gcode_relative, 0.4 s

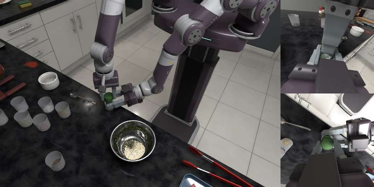R 518 -185 82, 0 0 -100, -71 71 0, 40. L 518 -186 41, 73 -64 -25, -66 -75 0, 42. Camera 892 207 670, -58 -36 -73, -55 83 3

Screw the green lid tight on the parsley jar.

T1 G91 G1 X0.2 Y-0.3 Z0.5 A0.0 B0.0 C0.1 S55.5
T2 G91 G1 X0.0 Y0.0 Z0.0 A0.0 B0.0 C0.0 S70.2
